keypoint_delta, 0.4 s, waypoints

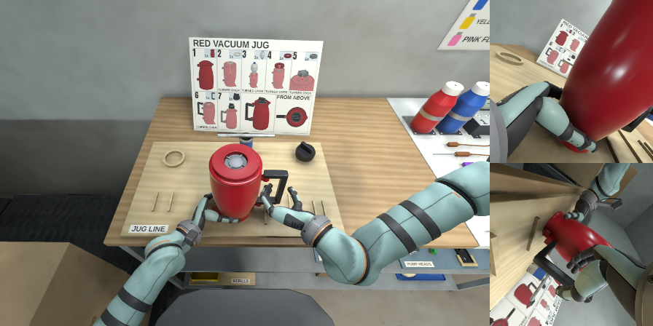R 84 455 270, -1 23 97, -100 -4 0, 36, tips 12 15 104, 17 63 105, 3 63 105. L -36 529 275, 93 24 29, 30 0 -96, 80, tips 14 10 103, 17 -85 106, 3 -79 107. Base. Head 0 48. Camera 1420, 0 79 61, 100 0 0

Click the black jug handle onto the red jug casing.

R500500500t500500500i500500500m500500500 L500500500495500515504500486t501452497i501530502m500520498 B500500500
